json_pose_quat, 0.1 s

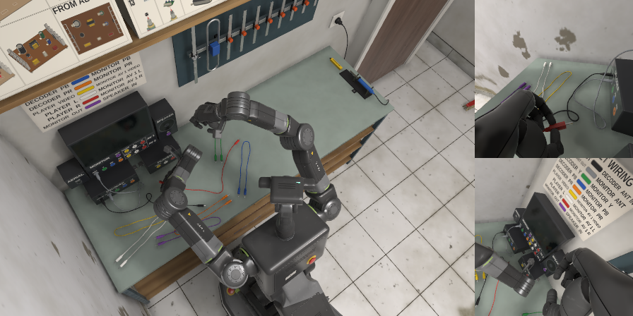R 501 58 527, 0 0 -100, 87 50 0, 8, tips 18 31 106, 18 64 108, 7 43 74, -10 40 66, -22 39 60. L 594 233 80, 38 32 -87, 64 -77 0, 1, tips 18 -34 107, 19 -56 108, 7 -45 64, -10 -42 56, -22 -42 51. Base. Camera -49 393 1604, 33 -30 -89, -58 -81 6
{"right": {"position": [0.501, 0.058, 0.527], "rotation": [0.000, 0.501, 0.866, 0.000], "gripper": 0.008, "thumb": [0.018, 0.031, 0.106], "index": [0.018, 0.064, 0.108], "middle": [0.007, 0.043, 0.074], "ring": [-0.010, 0.040, 0.066], "little": [-0.022, 0.039, 0.060]}, "left": {"position": [0.594, 0.233, 0.080], "rotation": [0.090, -0.908, -0.329, -0.243], "gripper": 0.001, "thumb": [0.018, -0.034, 0.107], "index": [0.019, -0.056, 0.108], "middle": [0.007, -0.045, 0.064], "ring": [-0.010, -0.042, 0.056], "little": [-0.022, -0.042, 0.051]}, "base": [0.000, 0.000, 0.000]}

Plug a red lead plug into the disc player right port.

{"right": {"little": [-0.021, 0.039, 0.060]}, "left": {"position": [0.610, 0.194, 0.072], "rotation": [0.055, -0.945, -0.199, -0.253], "gripper": 0.000, "thumb": [0.018, -0.039, 0.104], "index": [0.020, -0.051, 0.106], "ring": [-0.010, -0.042, 0.057], "little": [-0.021, -0.042, 0.051]}}
